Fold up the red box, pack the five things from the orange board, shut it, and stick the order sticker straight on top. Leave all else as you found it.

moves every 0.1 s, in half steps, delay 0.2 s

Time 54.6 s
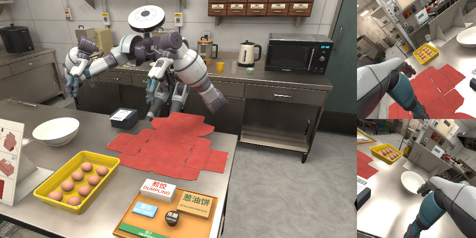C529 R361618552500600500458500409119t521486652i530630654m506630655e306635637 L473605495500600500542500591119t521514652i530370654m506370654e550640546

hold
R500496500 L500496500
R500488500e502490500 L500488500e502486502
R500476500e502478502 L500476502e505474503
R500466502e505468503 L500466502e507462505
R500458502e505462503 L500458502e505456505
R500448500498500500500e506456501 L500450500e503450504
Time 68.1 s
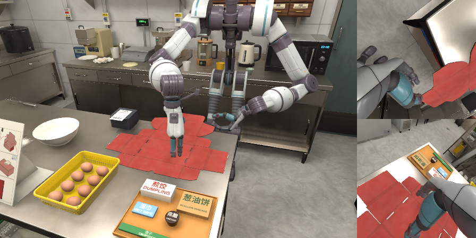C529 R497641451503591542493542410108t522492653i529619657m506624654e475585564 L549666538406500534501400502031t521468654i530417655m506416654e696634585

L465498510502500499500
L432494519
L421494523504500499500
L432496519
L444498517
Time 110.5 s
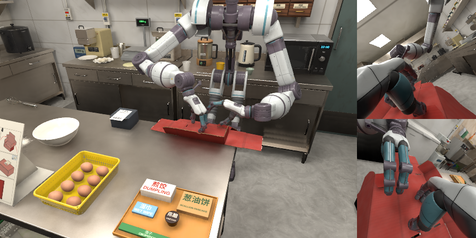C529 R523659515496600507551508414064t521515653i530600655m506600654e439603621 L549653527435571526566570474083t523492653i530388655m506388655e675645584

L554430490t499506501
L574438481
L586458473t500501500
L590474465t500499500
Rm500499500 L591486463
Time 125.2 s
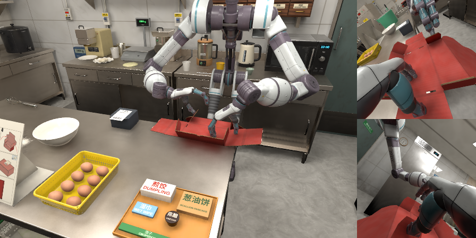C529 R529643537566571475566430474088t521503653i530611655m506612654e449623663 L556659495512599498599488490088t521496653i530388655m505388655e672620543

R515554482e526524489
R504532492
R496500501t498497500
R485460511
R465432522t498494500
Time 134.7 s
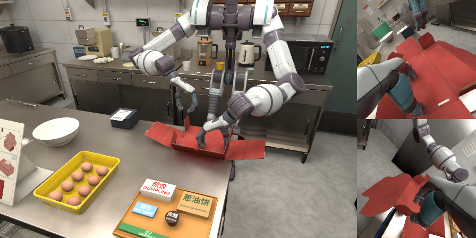C529 R506635517493597478594500467031t522532653i530584655m506584654e432596632 L538660469506600497594493467086t521495653i530389654m506389654e644613529

R504554501
R503558501500502500500
R503560501500502500500
R502558499 Li500498500
R502546499500502500500
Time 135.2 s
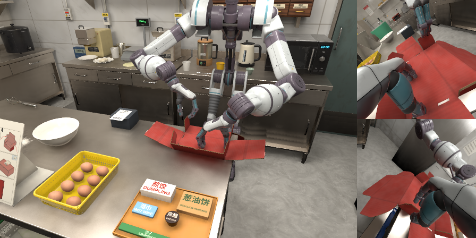C529 R507645518493597479594500466031t522532653i530584655m506584654e433600633 L538660469506600497594494467086t521495653i530389655m506389654e644613529

R501524497
Lm500497501
hold
Rt500504500i500497500m500497500 Li500498500
Rt500506500i500495500m500495500
Ri500495500
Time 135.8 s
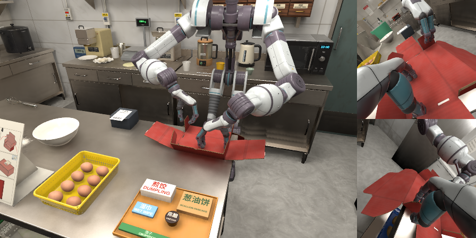C529 R508653518492597479594500465031t522532653i530584655m506584654e435603635 L539659469506600497594494467087t521495653i530389655m506389654e644613529

Rt500505500i500495500m500495500 Lm500497501
Rt500505500i500495500m500495500 Li500498499
Ri500495500m500495500
Rt499505500i500495500m500495500
Rt499505500i500495500m500495500
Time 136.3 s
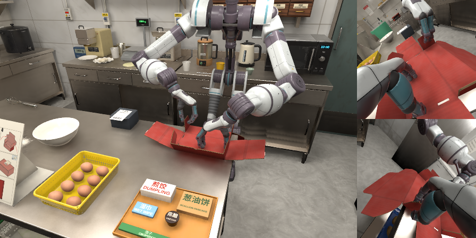C529 R508653518492597479594500465016t522540653i529577655m506577654e435603635 L539660469506600497594494467087t521495653i530388655m506388654e644613529

Rt500505500i500494500m500495500 Li500498500
Rt500505500i500494500m500495500
Rt500505500i500494500m500495500 Li500498501m500496502
Rt500501500i500499500m500495500
Rt501507497i500495498m500499499
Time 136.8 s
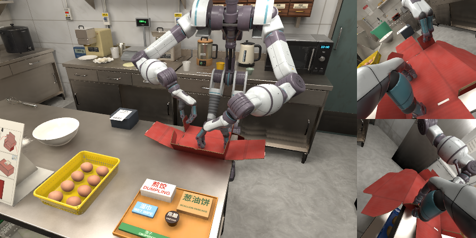C529 R507652518492597479594500465002t521547654i529569655m506569655e435603635 L539660469506600496594493467087t521495653i530388654m506388654e644613529

Rt501515495i500491496m500498498
Rt502521492i500487495m500496497
Rt502519493
Ri499486495m500494497
R497502499
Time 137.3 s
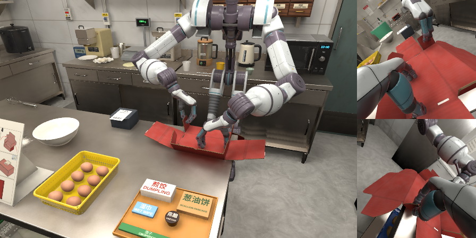C529 R508652518492597479594500465000t522549653i530568655m506568654e435603635 L539659469506600497594493467087t521495653i530388655m506388654e644613529

Li501499500
hold
hold
R491488473509500497500
R485474450519500494500
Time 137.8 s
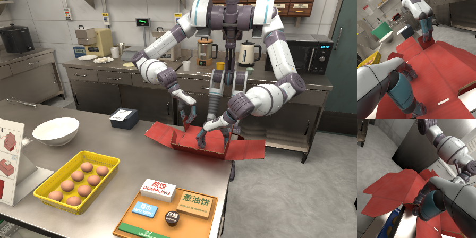C529 R508652518493597479594499465000t521549653i529568655m505567654e435603635 L539659469506600497594494467087t521495653i530388655m506388654e644613529

R481472431525500492500
R479482425525500492500e524488408 Lm501497502
R479496425525500492500e530488408 Lt500498500i500501500m501500501
R477510425523502492500 Lt501494500i500504500m502502500
R479528431523502494500t501519493i500490496m501492496 Lt501493500i500505500m502503500
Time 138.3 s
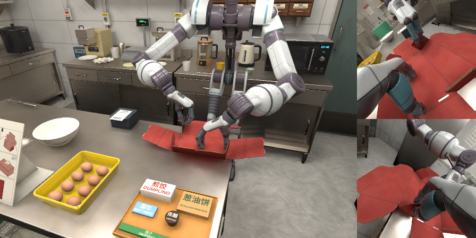C529 R505649508498600494594499465000t522548653i530565655m505569655e439602620 L538659468506600496594493468088t521495653i530386655m504387654e644613529

R481546439522502497500 Lt500502500i501502500m502500500
R490556459519500506500
R499562479514500516500 Lm501499501
R504562494510500522500 Lm501499501
R506558498508502523500 Li501503501
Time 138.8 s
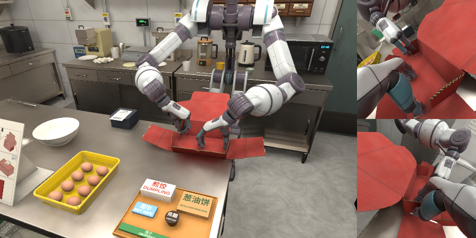C529 R500654494501599515594504465000t518549653i530564654m506569655e448600600 L538660469506600497594493468086t521494653i529387654m506389654e644613529

R503546503505502515500
R501530502503500508500
Li501504501
hold
L502516499t500503500i501502501m500497501
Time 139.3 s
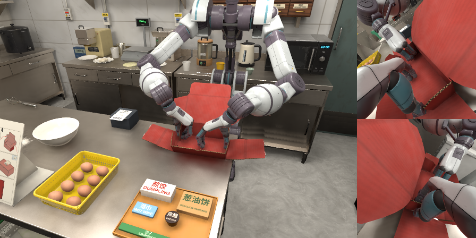C529 R501659493489598518592517465000t517547653i530562653m506568653e452600595 L538660469506600497594494467087t521495653i530387655m506388654e644613529

L502480499t500506500i501497501m500492501
L502436499t500509500i501493500m500487501
L503396495501498496500t500509500i500491500m500489500e509458470
L511390490504492499500i499493499m500496499e516456471
L528412482510482505500i499497499
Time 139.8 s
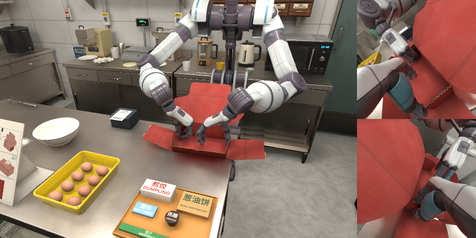C529 R501660493489598518592517465000t517546653i530562653m506567653e451600595 L539651469508600496594491467102t521503653i531383655m506379655e645611527

L542436475516474509500
L549460471519468513500m500501500
L551476470519466513500
L552488472519466513500
L552494472519468513500
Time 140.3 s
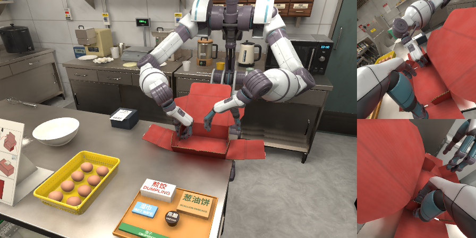C529 R501660493489598518592517465000t517546653i530562653m506567653e451600596 L548632465501600508599500486109t521507653i530378654m506377654e653605525

L552498472519468513500
L552498472518468511500
L552498472516468511500
L550500474516466511500
L549504475517466513500
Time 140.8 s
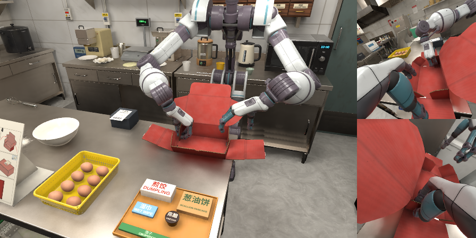C529 R501660493489598518592517465000t517546653i530562653m506567653e451600596 L561629459486596523598510516109t521507653i530378654m506378655e664608530

L549506477519468513500
L547508478516468511500
L548512480516468511500
L547518482516468511500
L545520483517466513500
